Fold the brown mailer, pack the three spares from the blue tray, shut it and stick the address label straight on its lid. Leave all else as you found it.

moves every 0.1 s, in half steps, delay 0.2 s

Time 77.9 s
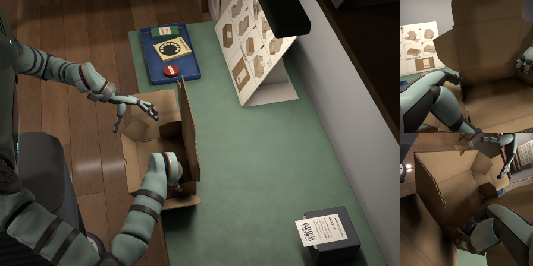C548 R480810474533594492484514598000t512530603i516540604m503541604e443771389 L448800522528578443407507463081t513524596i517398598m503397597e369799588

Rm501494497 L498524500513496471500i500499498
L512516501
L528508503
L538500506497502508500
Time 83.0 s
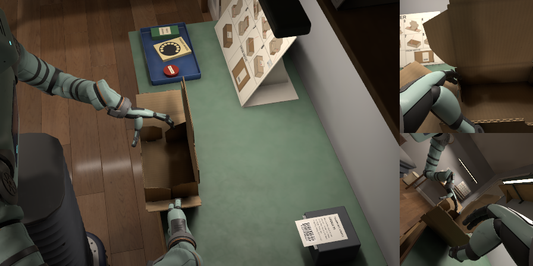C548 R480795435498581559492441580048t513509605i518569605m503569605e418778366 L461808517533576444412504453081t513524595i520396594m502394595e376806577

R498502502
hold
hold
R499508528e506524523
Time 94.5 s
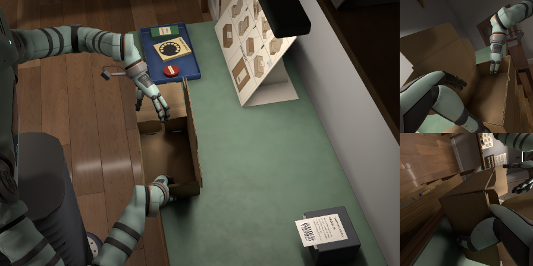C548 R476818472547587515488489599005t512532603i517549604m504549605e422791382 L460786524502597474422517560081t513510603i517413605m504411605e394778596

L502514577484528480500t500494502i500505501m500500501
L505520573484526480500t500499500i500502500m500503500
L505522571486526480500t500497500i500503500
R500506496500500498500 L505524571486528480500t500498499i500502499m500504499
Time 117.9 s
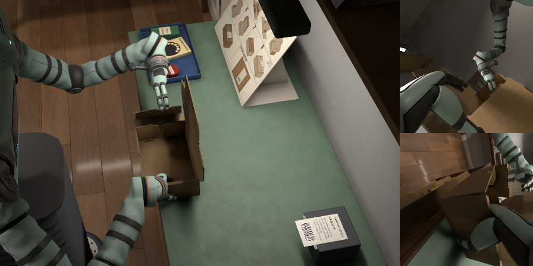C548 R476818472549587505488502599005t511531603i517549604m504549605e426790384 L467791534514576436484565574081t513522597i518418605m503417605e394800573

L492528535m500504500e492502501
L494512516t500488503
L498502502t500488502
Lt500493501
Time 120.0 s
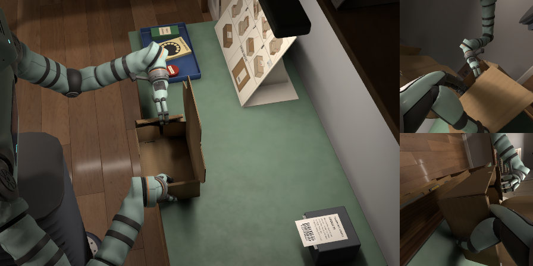C548 R476818471549587504488502599005t511529604i518546604m504547604e425790384 L467804532511586451482551584064t511509603i518435605m503430605e393802571

Lt502484501m500495500
R500498498500500500500 L500498498500500500500t502482501
Lt502479501m500499500
R500500500t503516494 Lt502481499
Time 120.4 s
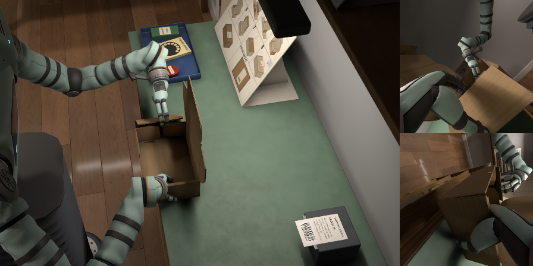C548 R476818472549587504488502599005t511529604i518546604m504547604e425790384 L467804532511587453482549585068t511508603i518429606m503427605e393802571

Rt503515495 Lt501482499
Lt502482499
Lt502484499
Lt502485499
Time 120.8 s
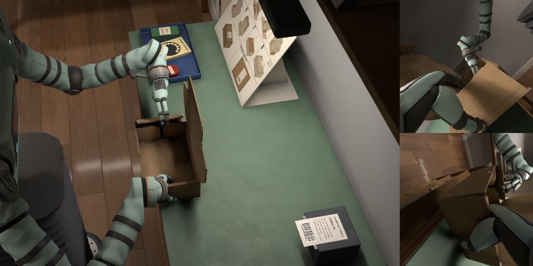C548 R476817471549587504488502599005t512530604i518547604m504548604e426789384 L467803533511588455481547586059t512498604i518426605m503426605e393801573

L501506488t502485499
R498502504 L502508478t502485499i500502500
R497506506502498502500 L501510466498502502500
R499506508i500501500m500499500 L504512458510502505500t502484499
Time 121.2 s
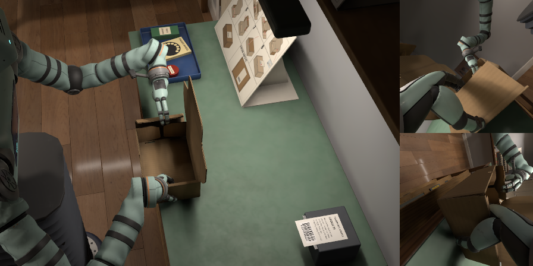C548 R476817471549587504488503599005t512530604i518547604m504548604e426789384 L467803533511588455481547586058t512496604i518425605m503426605e393801573

Rm500499500 L507514454521500506500
Rt503515495i499498499 L509518453525500507500t504480499
L509522455525500507500t505478499
Ri500498499 L506522464514500505500t505475499
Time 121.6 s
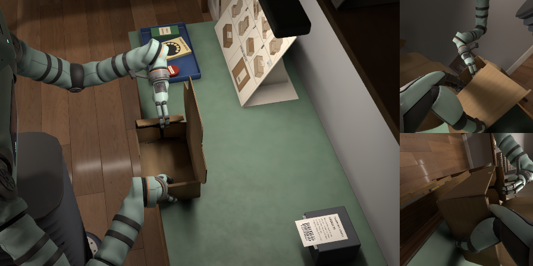C548 R476818471549587504488502599007t511527605i518546604m504547604e426789384 L467802529508594467480534592062t510501604i518427605m503426605e397798573

L502520476498502502500t505472498i500499500e498516478
Lt506470498
Lt506469497
L501522488t506468497
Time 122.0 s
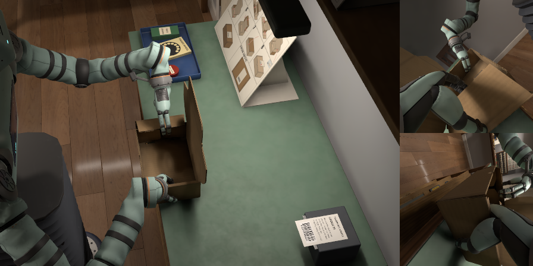C548 R476818471549587504488502599006t510527605i517545603m504546604e426790384 L468803525504599484479516596065t511504604i518426605m503426605e402794573

Ri500499500 Lt506467497
Lt506467496
hold
L499518486486500499500t506471498i500496500m500496500
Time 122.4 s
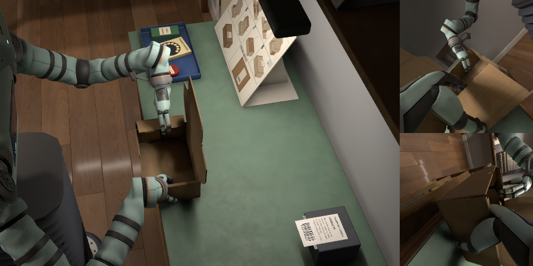C548 R476818471549587504488502599006t510526605i517545603m504546604e426790384 L468802525505599484480516597063t511502604i518426605m503426605e403794573

L499502490476500498500t507472498
L501486494466500497500t507474499i500496500m500496500
L498472500464500494500t507481500i500496500m500495500
R500504504 L495462510465500492500t506487501
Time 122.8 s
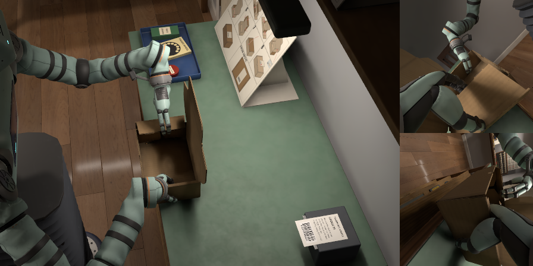C548 R476818471549587505488502599006t511527604i517545603m504546604e426790384 L468801524505598480480520596061t511496604i518422605m503423605e402795573

L494458521465498492500t503496501
Rm500499499 L491462533465498492500t500505501e480514498
L489472547465500492500t499511501e476514500
L488488561465500492500t496511499i500508500m500508500
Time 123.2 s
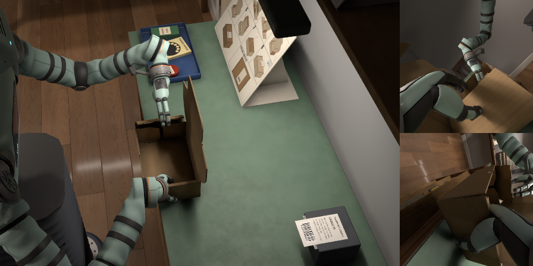C548 R476818471549587505487502599005t511528604i517545603m504547604e426790384 L468793525509590458481543588049t518480605i518418605m503418605e399797574

L484508575467500493500t496514499i500504500m500504500
L484528579471500493500t496508499
L485548567472500495500t498505499i500501500m500501500
L489560549474502495500m500502500
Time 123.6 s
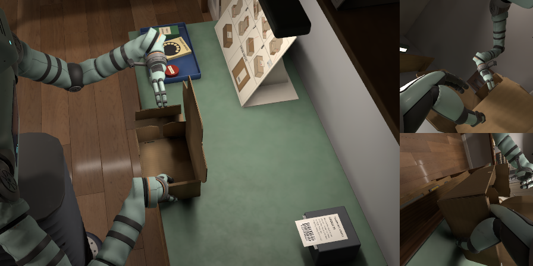C548 R476818472549587505487502599005t511528604i517546603m504547604e426790384 L466790538514575436484566573057t515492605i518423605m503423605e392800575

L494562523480500496500
L498552504488500497500
L500528498
L500508500500500500500
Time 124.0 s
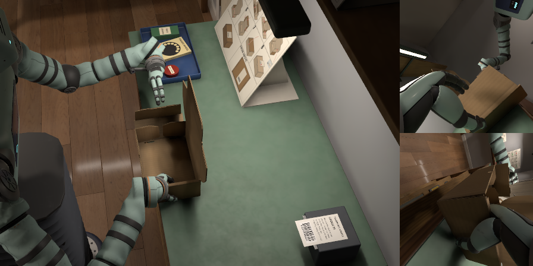C548 R476818472549587505487502599005t511528604i517546603m504547604e426790384 L464802548517560422487580559060t513497605i518424605m503424605e388802575

hold
hold
hold
hold
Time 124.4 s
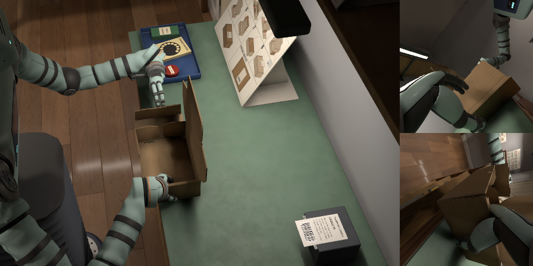C548 R476818472549587505487502599005t511528604i517546603m504547604e426790384 L464806548517559421488581557060t513497605i518424605m503424605e388803574

hold
L498498502
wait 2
L500504480e502510480
L502508460500498500500
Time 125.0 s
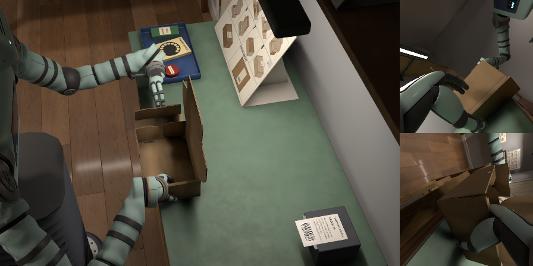C548 R476818472549587505487502599005t511528604i517546603m504547604e426790384 L464806548517559421488581557060t513497605i518424605m503424605e388803574

L504506458
L506502464t500497500i500503500m500503500
L505500466t500492500i500505500
L505500468t500481499i499512500m500506499
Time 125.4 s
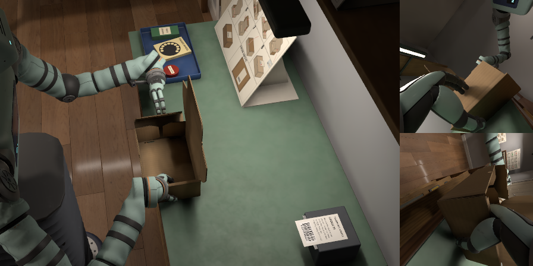C548 R476818472549587505487502599005t511528604i517546603m504547604e426790384 L464807541518559421487581557060t513497605i518424605m503424605e388806569

L502500482t501473496i499517499m500510499
Lt500505500i500497500m500499500
Lt500515501i501490500
Lt499519501i501488500
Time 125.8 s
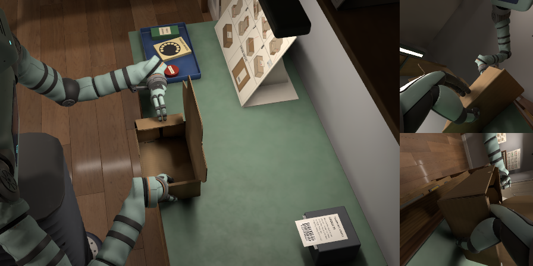C548 R476818472549587505487502599005t511528604i517546603m504547604e426790384 L465808536518559421487581557030t513478603i517437605m503433605e388807565

Lt500508500i501493499
Lt500502500i500499500
L500498498t500501500m500498500
L502488484510498503500
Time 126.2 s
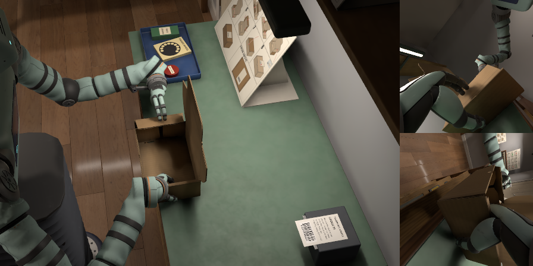C548 R476818472549587505487502599005t511528604i517546603m504547604e426790384 L465808536518559421487581557057t513496605i518424605m503427605e388807565

L505478470522498504500
L505480466529500507500
L505486470531500507500t500499500
L504492482520500504500t501500500
